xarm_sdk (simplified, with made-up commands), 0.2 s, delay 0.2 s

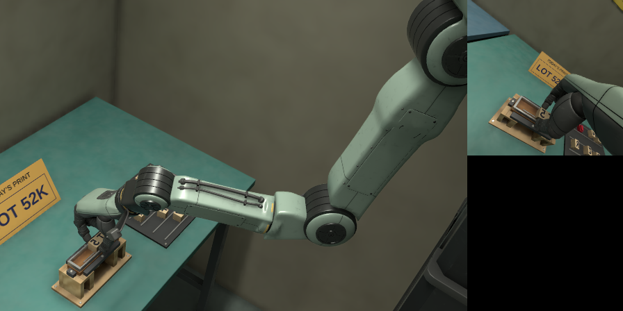R 542 262 109, 0 0 -100, 100 8 0, 13, tips 20 34 148, 22 78 150, 8 54 76, -14 51 68. Camera -24 809 1038, 36 -69 -63, -80 -58 18
arm.set_servo_cartesian([542.3, 261.7, 109.2, 179.9, 0.1, 94.4])
arm.set_gripper_position(99)
arm.move_thumb(20.1, 33.6, 148.3)
arm.move_index(21.7, 78.1, 149.9)
arm.move_middle(8.4, 54.0, 76.3)
arm.move_ring(-13.5, 51.2, 67.6)

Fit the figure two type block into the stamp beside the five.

arm.set_servo_cartesian([545.5, 247.3, 143.2, 179.8, 0.0, 86.3])
arm.set_gripper_position(159)
arm.move_thumb(19.6, 27.7, 148.3)
arm.move_index(20.2, 84.0, 149.9)
arm.move_middle(7.9, 52.3, 88.2)
arm.move_ring(-13.5, 49.2, 78.0)
